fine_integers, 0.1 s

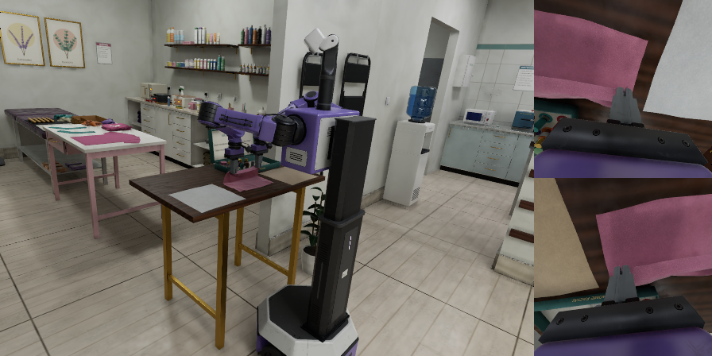R 468 -57 82, 0 0 -100, -1 100 0, 2. L 470 125 81, 0 0 -100, 0 100 0, 2. Base. Camera -735 1213 579, 63 -71 -31, -73 -68 7
46848,-5682,8219,-87,31409,15,231,46995,12462,8149,-5,31403,65,231,0,0,0

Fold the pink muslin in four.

45246,-5760,6605,-65,31393,23,492,45425,12481,6534,-18,31380,51,476,24,0,-1
